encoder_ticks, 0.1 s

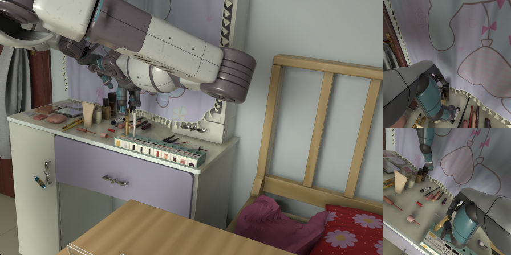R joints 86 40 -89 121 26 -74 76, 627 -14 114, 6 2 -100, 98 20 6, 7, tips 25 38 133, 28 75 135, 9 56 79. L joints 97 53 -97 119 19 -77 136, 739 185 184, 43 -30 -85, -70 -70 -11, 44, tips 21 -14 150, 21 -102 152, 9 -55 93. Torso joints 486. Base. Camera -440 -879 551, 82 46 -33, 51 -86 8
3024,2503,1038,3421,2339,1205,2915,7,25,38,133,28,75,135,9,56,79,3152,2647,941,3402,2261,1174,3590,44,21,-14,150,21,-102,152,9,-55,93,486,0,0,2048

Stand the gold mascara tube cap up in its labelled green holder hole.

3024,2503,1038,3420,2339,1205,2915,16,25,32,133,27,83,135,9,55,86,3152,2647,941,3402,2261,1174,3590,44,21,-13,150,21,-101,151,9,-55,92,486,0,0,2048
